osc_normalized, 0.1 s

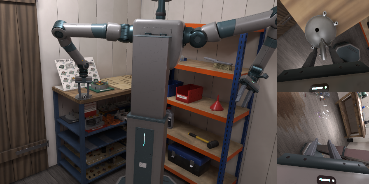R 16 -529 1044, -64 30 -71, -31 74 60, 42. L 154 613 891, 1 1 -100, 59 -81 0, 52. Base. Camera -1436 -339 1470, 92 29 -28, 31 -95 4

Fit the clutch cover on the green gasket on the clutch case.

[0.000, 0.000, 0.000, 0.000, 0.000, 0.000, 0.33, 0.000, 0.000, 0.000, 0.000, 0.000, 0.000, 0.19, 0.000, 0.000, 0.000]
